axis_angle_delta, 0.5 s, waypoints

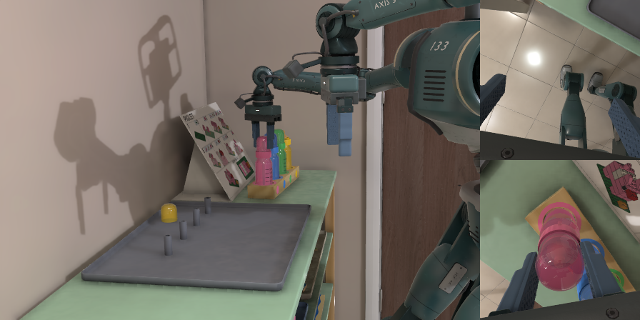R 459 -527 165, 1 0 -100, 72 -69 0, 43. L 366 274 293, 0 0 -100, 0 -100 0, 110. Base. Camera 550 1333 468, -1 -98 -19, -100 2 -3

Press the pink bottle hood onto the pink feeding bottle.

right position: 0.0 0.0 -2.3; rotation: 0.47 0.85 0.24 0.2; gripper: 3.3
left position: 0.0 0.0 0.0
base: 0.0 0.0 0.0
